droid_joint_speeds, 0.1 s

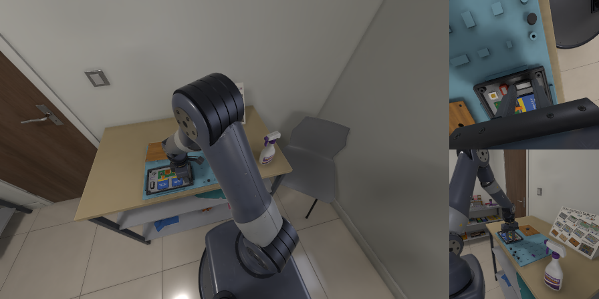R joints -32 38 98 0 44 122, 413 220 29, 0 0 -100, -100 0 0, 31. Torso joints 429. Base. Camera 15 135 676, 61 -16 -77, -25 -97 0

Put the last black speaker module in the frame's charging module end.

[0.00, -0.02, -0.01, 0.00, 0.04, 0.00, 0.58, 0.000, 0.000, 0.000, 0.00]
